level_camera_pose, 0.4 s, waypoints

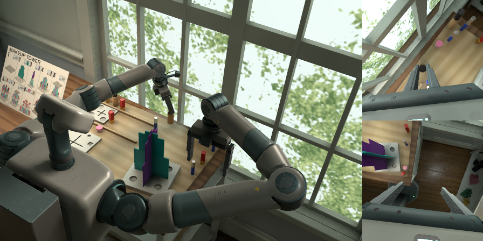R 142 1047 1020, 0 100 0, 86 0 -50, 128. L 9 1250 1583, 28 96 8, 26 1 -97, 23. Base. Camera 1372, 3 64 77, 100 -5 0
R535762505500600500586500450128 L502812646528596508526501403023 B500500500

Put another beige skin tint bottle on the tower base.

L493791638529595507522500402015
